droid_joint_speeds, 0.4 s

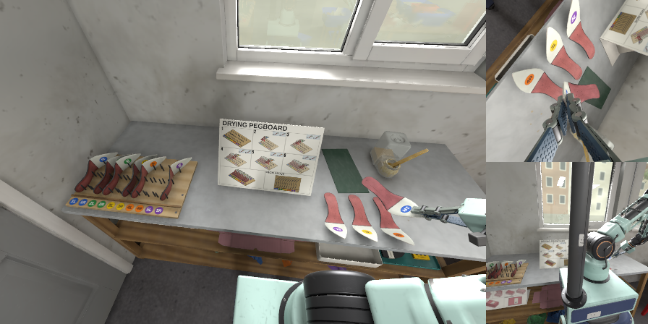R joints 89 48 27 96 23 49 -51, 360 -403 166, 52 31 -79, 41 72 55, 3. Torso joints 409. Base. Head 6 49. Camera -3 143 762, 66 7 -75, 10 -99 0

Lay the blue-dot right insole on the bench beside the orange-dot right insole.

[0.09, 0.71, -0.29, -0.89, 0.24, 0.64, 0.65, 1.00, 0.000, 0.000, 0.000, 0.000, 0.00, 0.00]
